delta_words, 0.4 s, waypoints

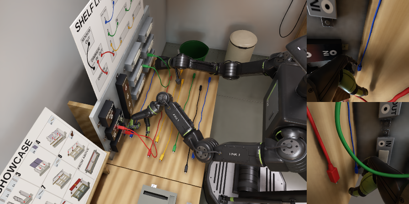R -2 1044 1045, 0 71 71, -100 0 -1, 46, tips 15 5 125, 15 88 125, 6 44 74, -10 40 66, -21 39 59. L -130 1045 591, -21 71 -68, 95 -1 -30, 57, tips 15 3 124, 15 -96 125, 6 -44 75, -10 -40 66, -21 -39 59. Base. Camera 1066, -4 80 60, 100 5 0

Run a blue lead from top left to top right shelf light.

R down 9 tipaway 0 open 6t500497500i501505500m500500501r500500501l501500500 L down 8 tipaway 0 open 1t500500500i500500500m500500500r499500500l500500500
